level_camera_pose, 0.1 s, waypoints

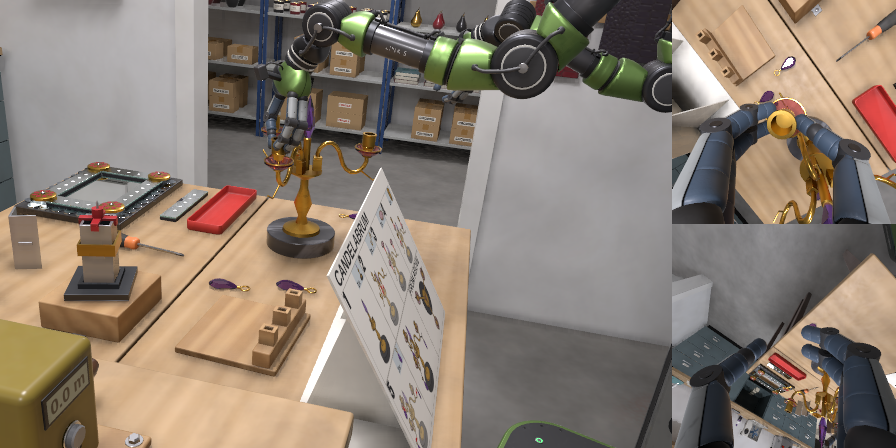R 288 287 1531, -36 91 19, 43 35 -83, 38, tips 0 -28 146, 12 27 146, -12 27 146. L -80 337 1151, -16 95 -28, -58 14 80, 20, tips 0 20 145, 12 -17 146, -12 -18 147. Base. Camera 602, 3 39 92, 100 -9 0
R572572633464591519543535417038t500500500i500500500m500500500 L480584538484595472442514580020t500500500i500500500m500500500 B500500500

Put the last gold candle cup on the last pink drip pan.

R572572633464592519544534417038t500501500m500499500 L480585538484595472442514580005t500492498i500505498m500507498 B499500500
